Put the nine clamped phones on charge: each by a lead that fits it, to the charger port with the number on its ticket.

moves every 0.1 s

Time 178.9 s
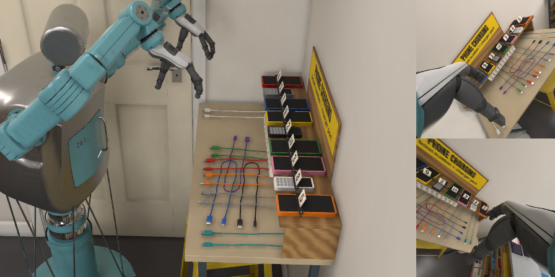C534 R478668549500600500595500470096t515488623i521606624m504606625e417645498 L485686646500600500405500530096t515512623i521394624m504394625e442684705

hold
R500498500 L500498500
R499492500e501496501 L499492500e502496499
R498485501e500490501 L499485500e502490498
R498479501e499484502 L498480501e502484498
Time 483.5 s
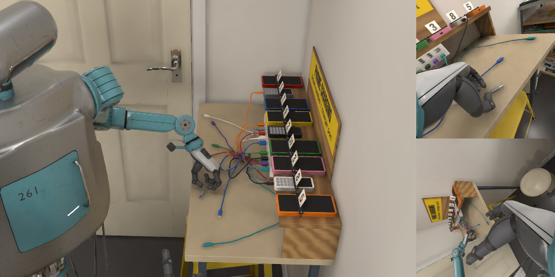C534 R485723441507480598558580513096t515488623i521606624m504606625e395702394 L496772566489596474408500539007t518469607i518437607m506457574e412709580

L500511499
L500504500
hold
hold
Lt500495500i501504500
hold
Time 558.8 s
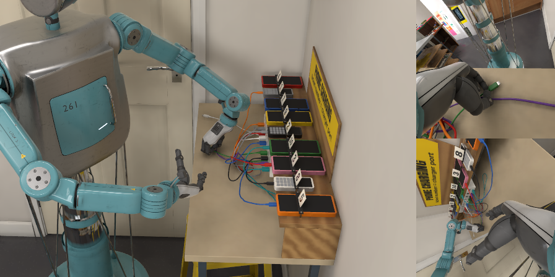C534 R486723536506479598558580513096t515488623i521606624m504606625e396701489 L502774624500597523574485565000t517461607i519446608m506457574e472701668

Lt500497498i500503498m500500499
Lt501496497i501504498m500500497
Li501504498
Lm500500497
Lt500495498i500505498m500500497
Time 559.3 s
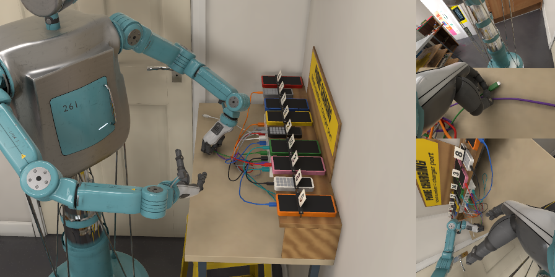C534 R486723536506479598558580513096t515488623i521606624m504606625e396701489 L502774624500597523574485565000t518461606i520447608m506457571e472701668

Lt501495497m500500497
Lt501494497i501506497m500500497
L500501502500500501500m500500497
L497494506497500505500t501493496i501506496m500499498
L492486512493499509500t501492496i501507496
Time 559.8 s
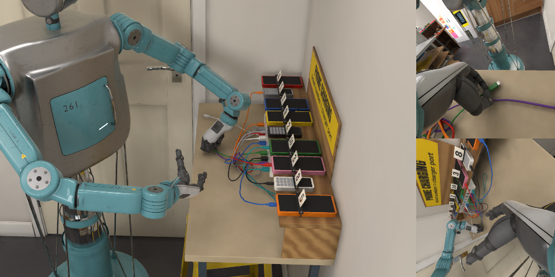C534 R486723536506479598558580513096t515488623i521606624m504606625e396701489 L501773626495598520575490566000t517461606i519447608m506456567e471701669

L486480519493496508500
L481480526496493506500t502491495i502508495m500500499
L479481529498491504500i502509495
L478483530500490503500t501490494i501510494
L479484531501488502500
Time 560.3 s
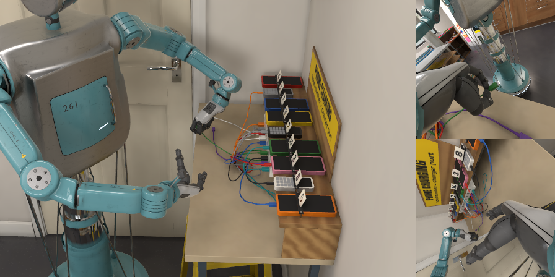C534 R486723536506479598558580513096t515488623i521606624m504606625e396701489 L490762640485598512564500577000t518461607i522448608m506456566e462691682

L482484530501485502500t501489493
L492485525501478502500t502488493i499510493
L504488518501472502500i499511493
L511490514500468503500t502487492
L513490512500467503500i502513492
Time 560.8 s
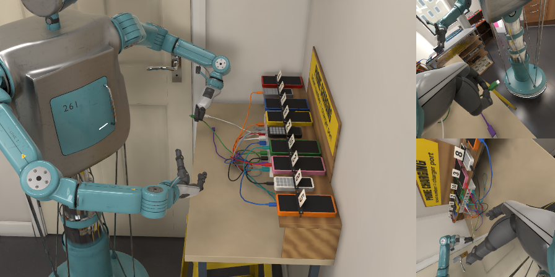C534 R486723536506479598558580513096t515488623i521606624m504606625e396701489 L489755650477597504522502598000t517461606i519447608m506456566e446689689

L513490511500468502500t503486491i503513491m500500499e476510500
L513490510500468501500m500499498e475514497
L512491510500468502500t502490494i502510494e476511497
L512491511500468502500t502490495i502509494m500499498
L512491511501468502500t502491495i502508495
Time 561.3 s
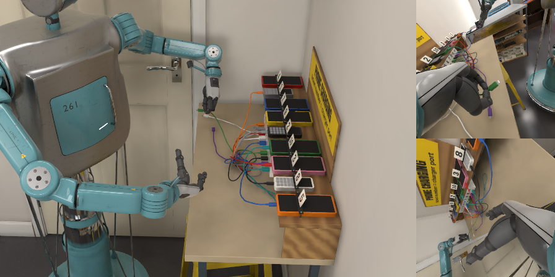C534 R486723536506480598558580513096t515488623i521606624m504606625e396701489 L496750655476596489463501593000t517461606i519447608m506455563e434693688

L512490510500468501500e477513493
L513490509500468501500e477516490
L513491507500467501500e479510493
L513492504500467501500t501490494i498509494
L513492501500468500500t502488493i499510493
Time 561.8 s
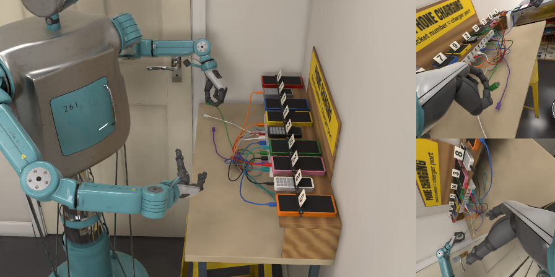C534 R486723536506479598558580513096t515488623i521606624m504606625e396702489 L502746659483596478421500561000t517461607i523448608m506455563e422698685

L514492500500468500500t502487492i499512492
L514492499499467500500t503485491i500513491
L514492499499467499500t504484490i503515489
L514492498499468499500t504482488i504517487
L514492498499468500500e498519484
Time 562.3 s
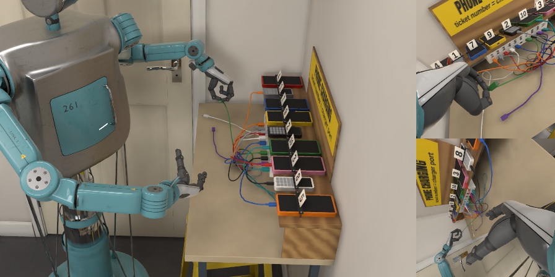C534 R486723536506480598558580513096t515488623i521606624m504606625e396702489 L510741658499596471400500506000t516460606i519447608m506455563e416702681

L514492498500467500500
L514492499500467500500
L514492498500467500500
L515494496500467500500
L515497494500467500500
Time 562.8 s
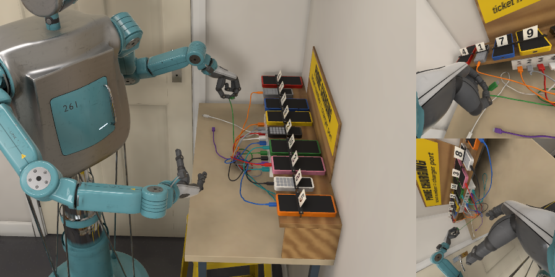C534 R486723536506480598558580513096t515488623i521606624m504606625e396701489 L519737657517596476418500443000t516460606i519447608m506455563e422715670

L514500491500467500500
L514502489500467500500
L514502488500467499500
L515503488500468500500
L517504489500468500500
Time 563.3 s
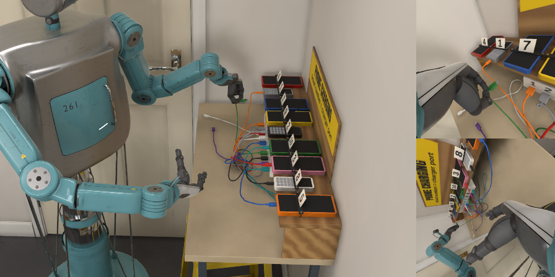C534 R486723536506480598558580513096t515488623i521606624m504606625e396701489 L528738652529595488464499407000t516460606i519447608m506455563e440725653

L518505490501469500500e540504469
L518505493501475500500
L516505496501482500500
L510504499500491500500
hold
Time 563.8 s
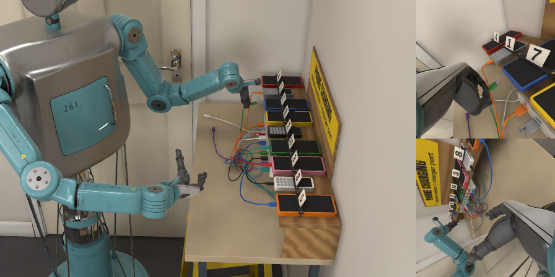C534 R486723536506480598558580513096t515488623i521606624m504606625e396701489 L535740650531595499498500400000t516460606i519447608m506455563e455726641

L500500500500500500500t504484490i503516489
Lt503488493i502512492m500500499
Lt503491495i502509494
hold
hold
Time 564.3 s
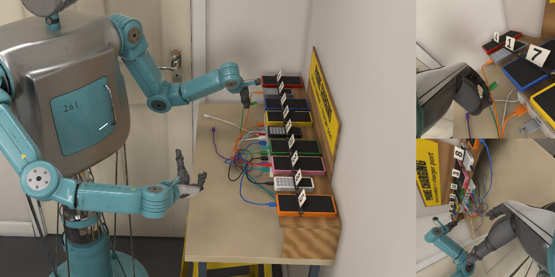C534 R486723536506479598558580513096t515488623i521606624m504606625e396701489 L535740650531595499498500400000t516461607i519447609m506455562e455726641

hold
L503500500502498505500e511498492
L505500500504495511500e521496481
L506499499505494515500e526494469
L506499498506494516500e526493461
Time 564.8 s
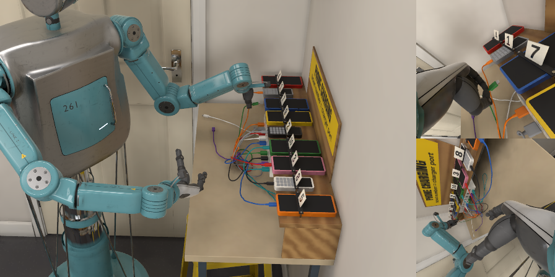C534 R486723536506480598558580513096t515488623i521606624m504606625e396701489 L537740650515599506504506400000t516461607i519447609m506455562e463724634

L505499498506494516500e526490460
L505500499505494515500m500500501e523488467
L506500499503496509500t503488493i503511492e516490478
L507500499502499503500t502491495i502509494e509494488
L504500500
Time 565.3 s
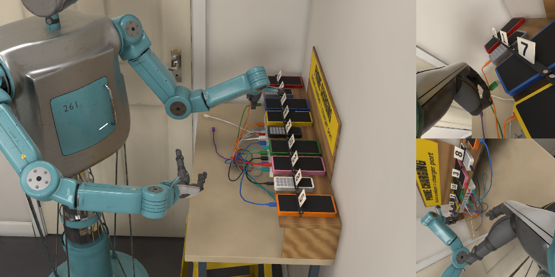C534 R486723536506479598558580513096t515488623i521606624m504606625e396701489 L539740650497599512509513401000t516461607i519447609m506455563e473719619

L502500500
hold
hold
hold
L498499500499504500500
L497498499498506500500e493504496
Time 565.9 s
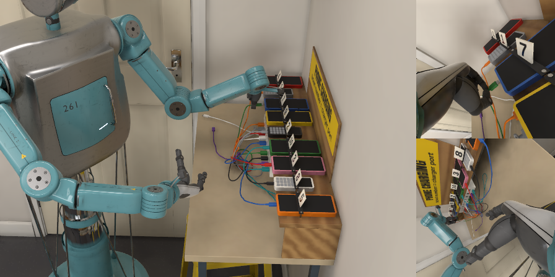C534 R486723536506480598558580513096t515488623i521606624m504606625e396701489 L539740650497599512505512401000t516461607i519447609m506455563e473720619

L498499499498504500500
L501499499e500499492
L502500500e501499494
hold
hold
hold
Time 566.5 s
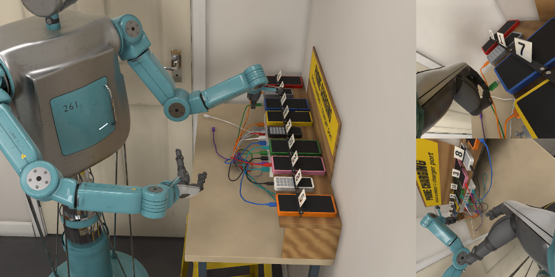C534 R486723536506479598558580513096t515488623i521606624m504606625e396701489 L539740649498599510503511401000t516461607i519447609m506455563e472720617

L502500501497499500500
L503501501495497500500e506495492
L505501500
L507501499e506494491
L507499500500500499500t502490495
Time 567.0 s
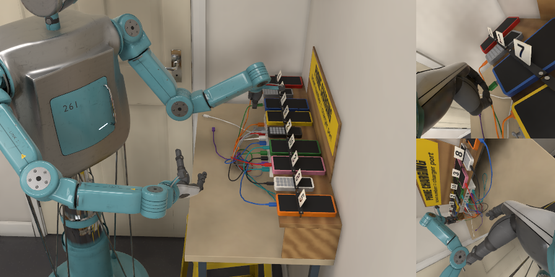C534 R486723536506480598558580513096t515488623i521606624m504606625e396701489 L540740649497600506506506400000t516461607i519447609m506455563e475718614

Lt503488493i502511492
Lt504487492i503513491
Lt504485491i503515490
Lt504484489i503516488
L504499499500501499500t504484490
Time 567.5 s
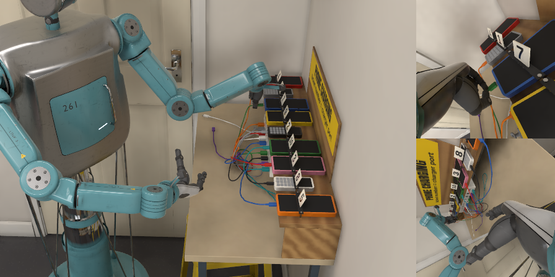C534 R486723536506479598558580513096t515488623i521606624m504606625e396701489 L541740649498600506506506400000t515460607i519447609m506455563e475718613

L506498499500503497500t504485491i503514490
L508497499500504495500t504487492
L510497499500504495500i503513491
L509498499500504496500t504488493
Li503512492
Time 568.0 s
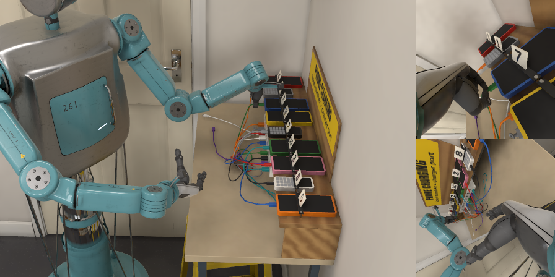C534 R486723536506479598558580513096t515488623i521606624m504606625e396701489 L542739649504600505501505400000t514460607i519447609m506455563e473719613

L506499499t505489494
L503500499
L502500500
hold
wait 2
Lt504491494i502509493m500500501
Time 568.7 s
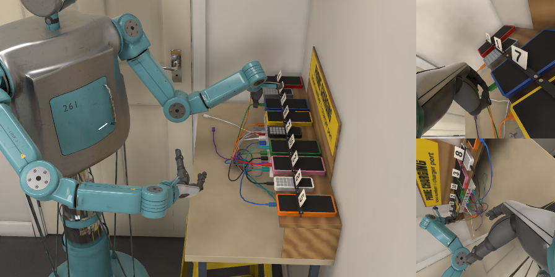C534 R486723536506479598558580513096t515488623i521606624m504606625e396701489 L542739649505600505501505400000t514460607i519447609m506455563e472719613

Lt504498497i501502496m500502503
Lt503506500i499494498m500501506
Lt503508500i498491499m500502508
Lt501509501i498491500m500501508
Lt501507501m500502504
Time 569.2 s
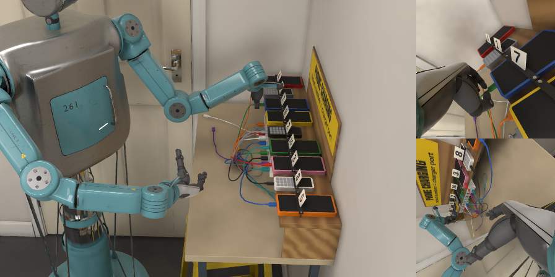C534 R486723536506480598558580513096t515488623i521606624m504606625e396701489 L543739649505600505500505400004t517467606i518439608m506457571e472719613

Lt501503500i500498500m500500502
Lt501500500i500501500m500499501
L499498500500500498500t500499500i500501500
L497495500500500494500t500499500m500499501
L491492500499502490500
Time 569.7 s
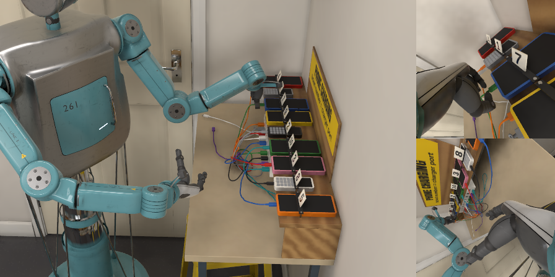C534 R486723536506480598558580513096t515488623i521606624m504606625e396701489 L543738649509599505501505400007t518469607i518438608m506457573e471720613

L483490500498505488500
L476488501497508489500
L472488502497509491500
L473490502497509493500
L480493501497507495500
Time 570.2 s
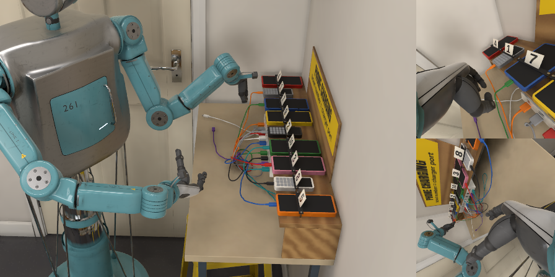C534 R486723536506479598558580513096t515488623i521606624m504606625e396701489 L531732649528596498488501401007t518469607i518438608m506457574e455728613

L488496501498504497500
L495498500
hold
L500500500500500500500
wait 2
Lt500502504i499496506
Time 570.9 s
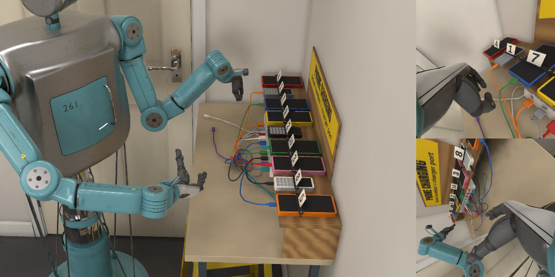C534 R486723536506479598558580513096t515488623i521606624m504606625e396701489 L528731649531595495484500401007t518469607i518438608m506457574e452729613

Lt500514514i497483515
Lt500530518i496467517
Lt498536513i499463509
Lt499530504
Lt498517498i502489498
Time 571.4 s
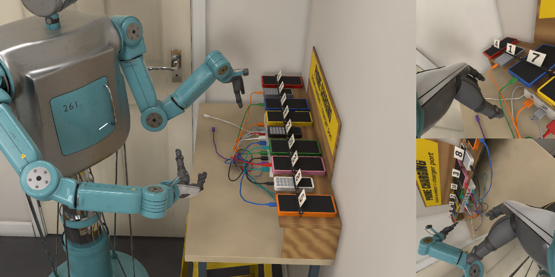C534 R486723536506480598558580513096t515488623i521606624m504606625e396701489 L528731649530595495484500401063t517505625i515398625m506456574e452729613

hold
hold
L500501491500498500500t499494501i500502501
L500503481500496500500t499487501i499508501
L500506471500494500500t499484501i499511501e497499487
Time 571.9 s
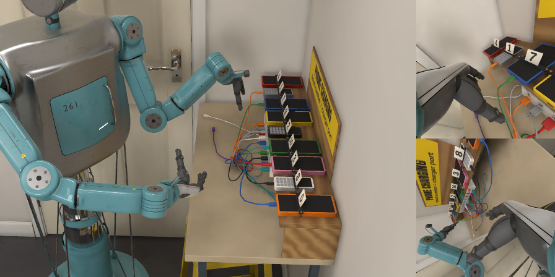C534 R486723536506480598558580513096t515488623i521606624m504606625e396701489 L528732645531595496487500401064t515506624i515398625m506456574e452729611

L501509466500492500500t500487500i500512500e498500493
L504513467500493500500t500488500i500513500e500499496
L508516473500495500500t500486500i500513500e502498497
L510516482499497500500t500484500i500514500e504499501
L509513491t500487500i500513500e504500503
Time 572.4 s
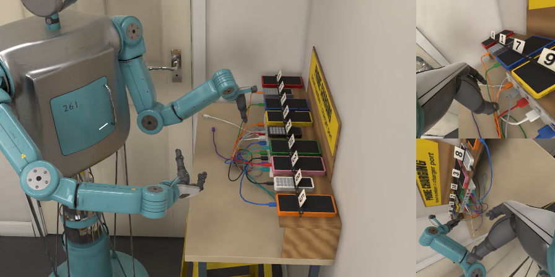C534 R486723536506480598558580513096t515488623i521606624m504606625e396701489 L531738631531595500497500400035t515487624i515416625m506456574e451728609

L505507497t500491500i500512500
L502502499t500492500i500511500
Lt500492500i500511500
Lt500501500i500501500
Lt501495499i501507499m500500499
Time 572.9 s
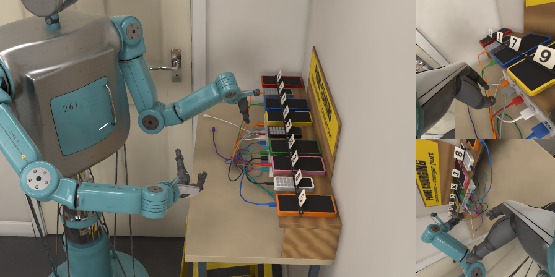C534 R486723536506479598558580513096t515488623i521606624m504606625e396701489 L533740630531595499498500400012t515472625i515434625m506456574e452728609

Lt500497500i500504500m500500501
Li500504500
Lt500499500m500500501
Lt500494498i501506498m500500499
Lt500498500i500501500m499500500
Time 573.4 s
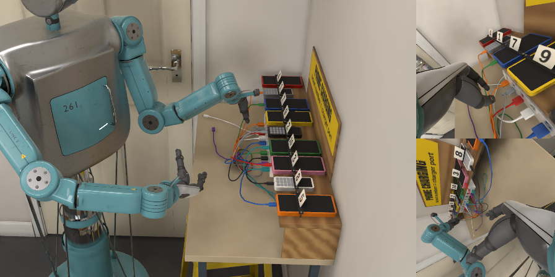C534 R486723536506480598558580513096t515488623i521606624m504606625e396701489 L533740630531595499498500400006t516468624i516439625m507457574e452728609

Lt500496499i500504499m500500499
L503502500t501492498i501507498m500500497
L509505500500500501500t500501501i500499501m500500501
L514507500500500502500t500498500i500501500m500500501
L517509499501500502500t499506502i499494502
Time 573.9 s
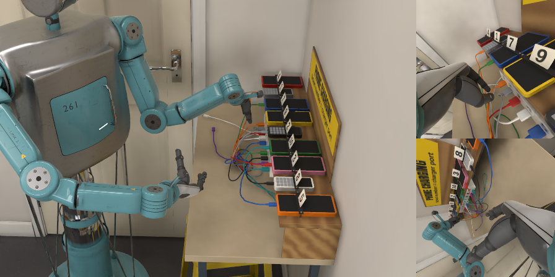C534 R486723536506480598558580513096t515488623i521606624m504606625e396702489 L535742630530595499498499400000t516464623i516443624m506457573e455727609

L517510499501500502500
L514513500
L509515500
L503516500
L500513500
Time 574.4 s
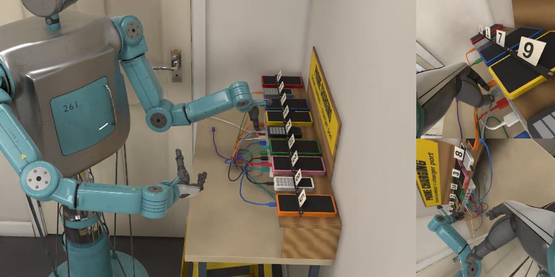C534 R486723536506480598558580513096t515488623i521606624m504606625e396701489 L542749630528596500498500400005t515468625i516439625m506457574e458726609

hold
hold
hold
L499502500t500499500i500501501
L498502500i500504501
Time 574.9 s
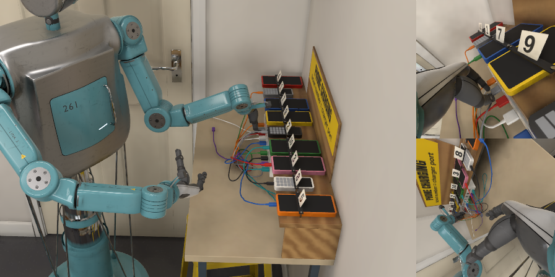C534 R486723536506479598558580513096t515488623i521606624m504606625e396702489 L541751630528596500498500400004t515467625i516440626m506457574e457727609

Li500505500
Li501508499
Li501508499
hold
L502500500i501506499
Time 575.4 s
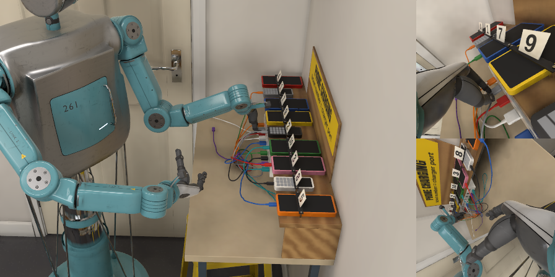C534 R486723536506479598558580513096t515488623i521606624m504606625e396702489 L541751630528596500498500400000t515467625i516447626m506457574e457727609

L504500500t500496499
L506500500t501489497i502511496m500500498
L506499499t501486496i502514495m500500497
L507499499t502486496m500500497
L508500499t502486496i503516494m500500497
